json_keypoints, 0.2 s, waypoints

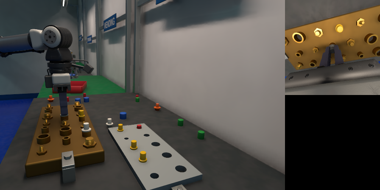R 651 164 65, 2 0 -100, -4 -100 0, 12. Base. Camera 623 -459 256, 43 87 -23, 90 -44 3
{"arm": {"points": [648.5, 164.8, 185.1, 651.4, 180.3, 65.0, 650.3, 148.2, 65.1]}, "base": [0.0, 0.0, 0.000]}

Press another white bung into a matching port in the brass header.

{"arm": {"points": [649.9, 165.7, 180.6, 651.8, 187.4, 60.3, 650.1, 141.3, 60.8]}}
